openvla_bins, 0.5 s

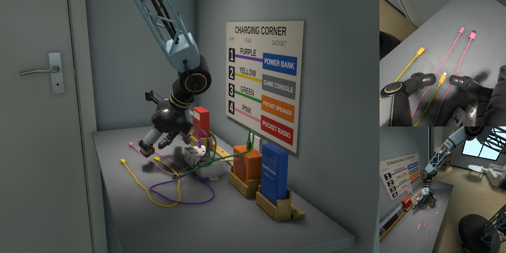R -100 68 1114, -40 72 56, 57 -28 77, 28, tips 0 -27 158, 30 125 157, 0 24 160, -30 122 160. Camera 393, -2 -96 -27

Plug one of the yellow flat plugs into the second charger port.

128 130 128 129 129 130 46 128 128 128 128 128 128 128 128 128 128 128 128
